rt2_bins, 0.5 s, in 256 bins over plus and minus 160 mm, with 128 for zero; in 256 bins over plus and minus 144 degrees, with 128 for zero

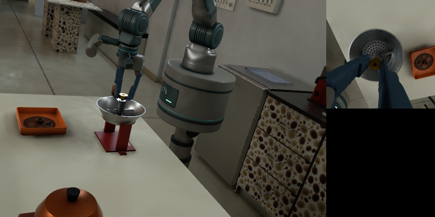R 540 256 182, 1 1 -100, 81 -58 0, 28. Camera 1035 1236 580, -54 -77 -35, -84 49 22

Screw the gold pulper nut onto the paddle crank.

0 129 128 128 128 128 128 134
